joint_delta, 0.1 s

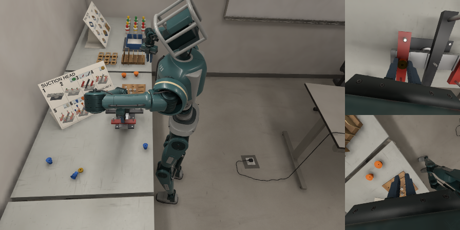R joints 83 94 -89 123 -93 84 -53, 322 -409 1044, 1 1 -100, -99 13 -1, 14. L joints 100 29 -128 122 -102 57 -78, 334 114 945, 1 0 -100, 14 -99 1, 25. Torso joints 505. Base. Camera -84 974 1970, 9 -69 -72, -97 -21 7

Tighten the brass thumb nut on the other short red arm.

R500501500500500500500500 L497500503499503503210490 B500500500
